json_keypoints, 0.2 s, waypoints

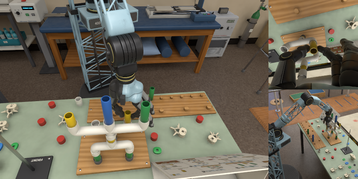R 803 -177 917, 3 1 -100, 61 79 3, 21, tips 0 -23 175, 30 95 176, 0 22 178, -30 95 176. Base. Camera 1156 -356 1421, -63 37 -69, 49 87 2
{"arm": {"points": [800.3, -178.3, 1037.3, 790.7, -192.9, 916.8, 816.0, -160.4, 917.9], "thumb": [0.0, -22.6, 175.5], "index": [30.3, 94.8, 176.5], "middle": [0.0, 21.9, 177.7], "ring": [-30.3, 94.9, 175.6]}, "base": [0.0, 0.0, 0.000]}

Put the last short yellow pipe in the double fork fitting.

{"arm": {"points": [800.2, -178.3, 1028.1, 795.4, -187.1, 907.8, 811.6, -166.2, 908.5], "thumb": [0.0, -12.2, 171.7], "index": [30.3, 94.4, 176.6], "middle": [0.0, 6.7, 172.2], "ring": [-30.3, 95.0, 175.6]}, "base": [0.2, 0.0, 0.000]}
